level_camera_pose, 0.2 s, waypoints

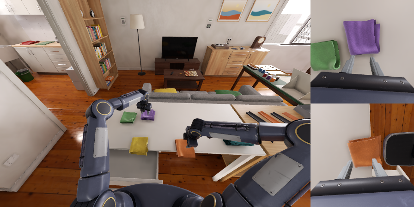R 213 643 347, 2 98 20, -5 20 -98, 56. L -85 647 610, 2 99 17, 96 3 -28, 43. Base. Camera 1597, 0 66 75, 100 0 0
R553661337502598520495520402056 L479662403502599517596503472043 B500500500

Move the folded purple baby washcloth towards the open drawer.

L480664410502598520599501485043
